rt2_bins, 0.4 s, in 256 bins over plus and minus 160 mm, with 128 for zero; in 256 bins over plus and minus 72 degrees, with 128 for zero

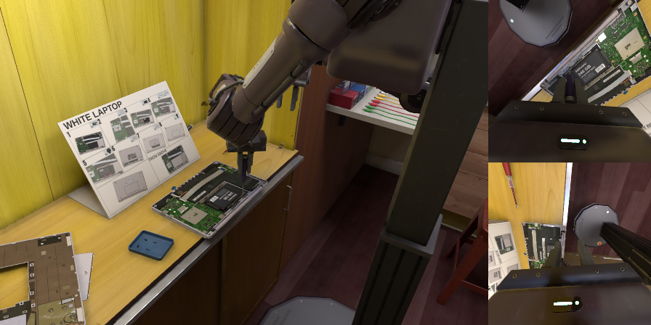R 322 -172 1047, 0 -1 -100, -99 -16 0, 32. L 368 -23 877, 0 0 -100, 76 65 0, 15. Base. Camera -99 800 1501, 42 -73 -54, -85 -52 5

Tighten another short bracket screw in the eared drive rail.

0 128 128 128 128 128 128 181 129 128 125 127 128 132 255 128 128 128
